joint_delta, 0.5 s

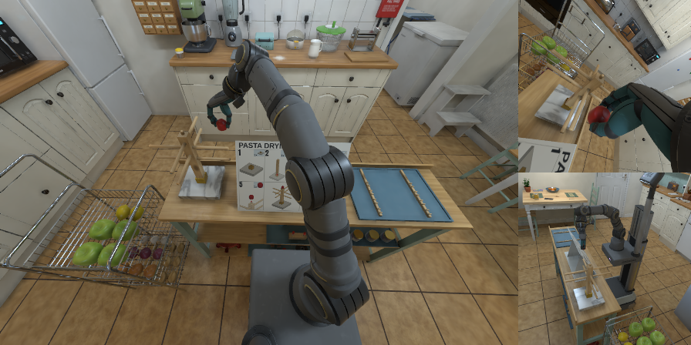R joints -31 27 -10 56 34 75 -54, 485 295 346, 0 0 -100, 27 96 0, 25, tips 13 20 105, 18 58 105, 4 57 105. Torso joints 480. Base. Camera 15 161 686, 62 2 -78, 3 -100 0

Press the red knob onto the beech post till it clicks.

R502498500502501500498485t502515497i499489497m500496499 B500618500
